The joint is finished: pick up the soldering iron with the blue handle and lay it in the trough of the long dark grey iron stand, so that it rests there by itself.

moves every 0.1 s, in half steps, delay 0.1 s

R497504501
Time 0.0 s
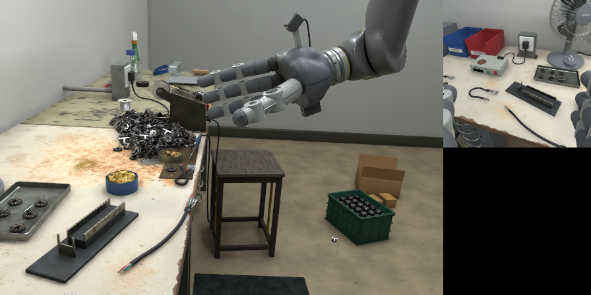C520 R507535405409531472473508596152t500408676i530590678m500590678r470590678e585418407

Ri500503499r500503499
Ri500513494r500513494
Ri500520490r500520490
Ri500528482r500528482
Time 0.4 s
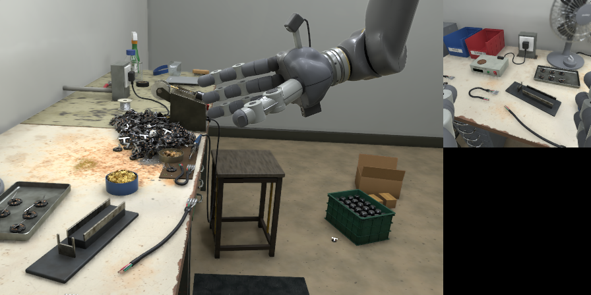C520 R507535405409531472473507596152t500408676i530597675m500590678r470597675e585418407

Ri500522485r500522485
Ri500515489r500515489
Ri500507494r500507494
hold
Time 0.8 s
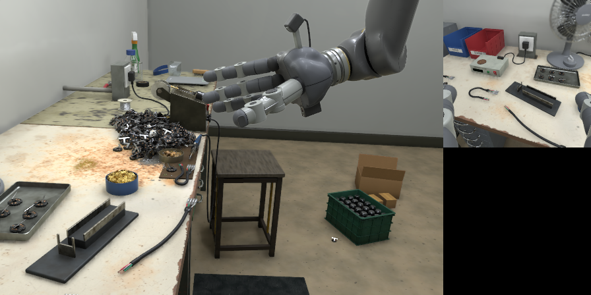C520 R507535405409531472473507596152t500407676i530623658m500590678r470623658e585419408

Rt500501500m500499500
R496504505498502499500t500509500m500491500
R496504516497506497500t500512500m500488500
R497508531492512493500t500511500m500489500
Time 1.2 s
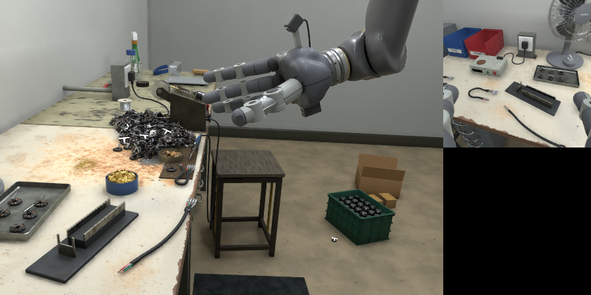C520 R507535406409531473474509596149t500412677i530620661m500584679r470620661e585419408

R498510546488518491500t500509499m500490499
R496512562485524490500t500508499m500489499
R494514573483528487500t500507499m500489499
R494514577482528485500t500506500m500488500
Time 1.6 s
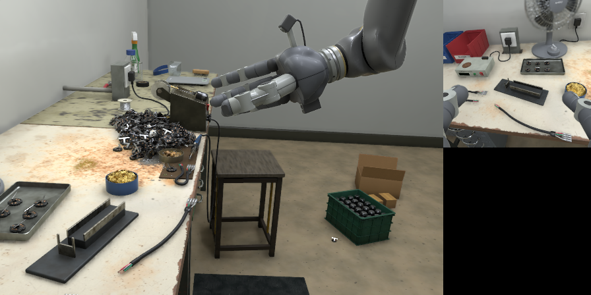C520 R507537418408535483490520598123t500424676i530620661m500570678r470620661e586418408

R495514575482528485500t500507500m500487500
R495514575484530485500t500508500m500487500
R493516574484530485500t500509500m500488500
R491516574482530485500t500509500m500488497
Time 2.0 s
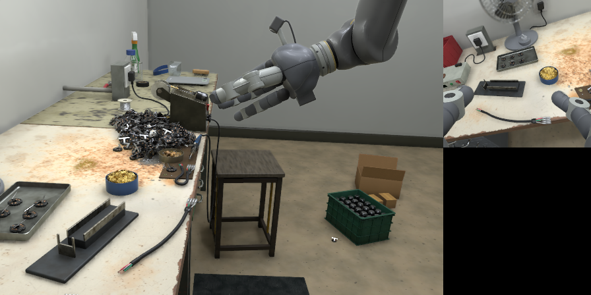C520 R507540436410544498514533593100t500431676i530620661m500555678r470620661e587418407

R491516574482530485500t500509500m500488492
R490516571484530485500t500509500m500487487
R490518571484530485500t500510500m500487486
R493520574482532485500t500510500m500489490
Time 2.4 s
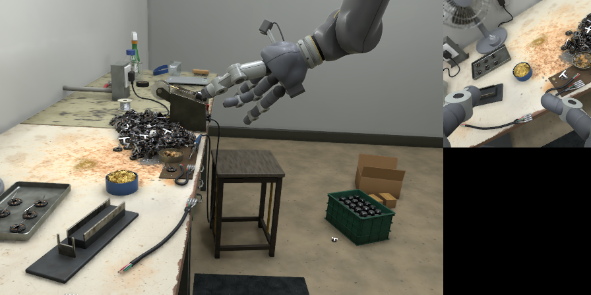C520 R506543453416554510538543582074t500441676i530620661m500539668r470620661e586418407

R494520577482532485500t500510499m500490495
R492520576482530485500t500511492m500492498
R491522576482530485500t500512487
R489524575483530487500t500512484
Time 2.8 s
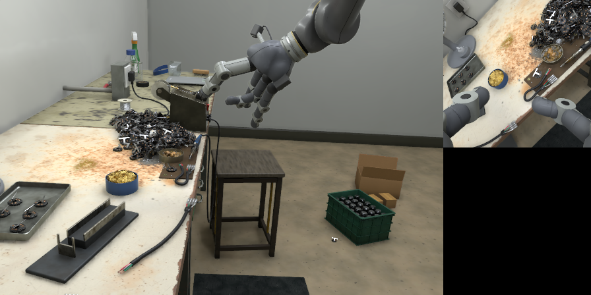C520 R505548470426565520560549564050t500454673i530620661m500527660r470620661e583420409

R488526570483530487500t500512488m500499500
R490524567484528485500t500509493
R491522563483526487500t500507498
R492524561485524488500t500506500e475528521
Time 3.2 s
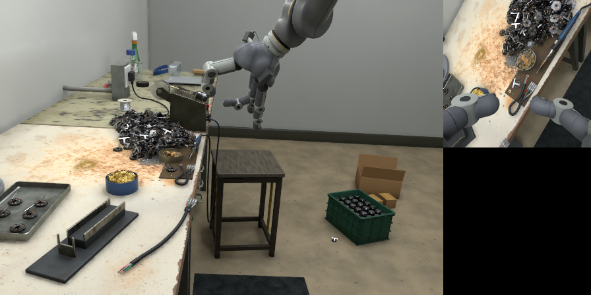C520 R503553486438575525576549543034t500468657i530620661m500525660r470620661e580425415

R488526560485526488500t500495503i500504496m500496498r500504496e451534505
R485528556485526488500t500503500i500505496m500500499r500505496e432542493
R484532558485526488500m500501500e425554495
R485538563483528487500m500502501e433566509
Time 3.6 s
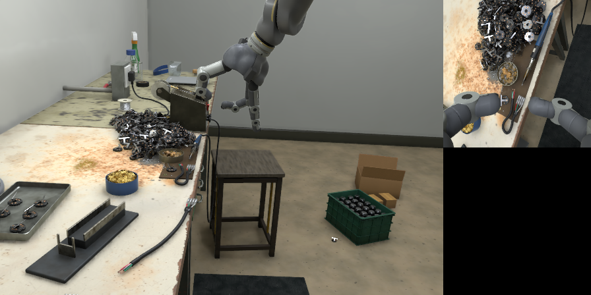C520 R501559500450583526586545522031t500469659i530621661m500524659r470621661e568433416

R483546566482530487500i500504496r500504496e438578522
R480552563483530487500t500501500e443588527
R478554552489522489500
R480554537492514493500i500504496r500504496
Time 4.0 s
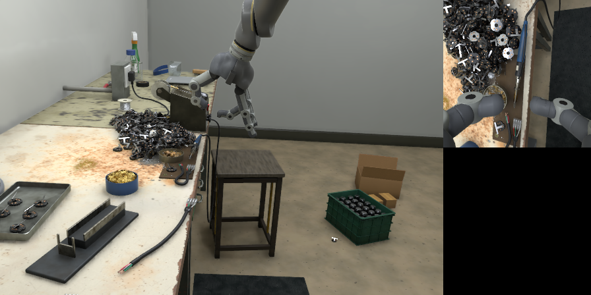C520 R498569514464590523593538497030t500472658i530622660m500525660r470622660e552450418

R484544524497508497500
R490532515500504500500
R493516506
hold
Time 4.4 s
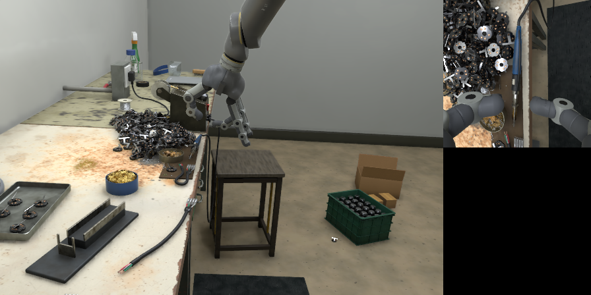C520 R496577519468592522593535491030t500472658i530622660m500525660r470622660e547463422

hold
hold
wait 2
R496504499
R496506499
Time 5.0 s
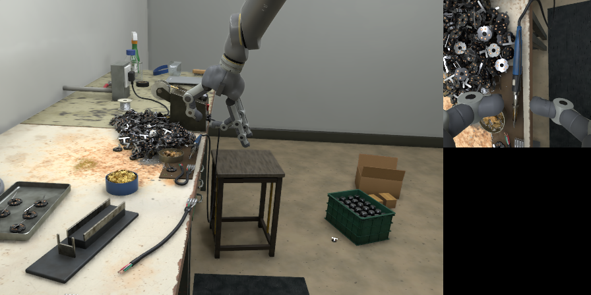C520 R495577519467592523593536491030t500472658i530622659m500525660r470622659e547464422

hold
hold
hold
R494510504
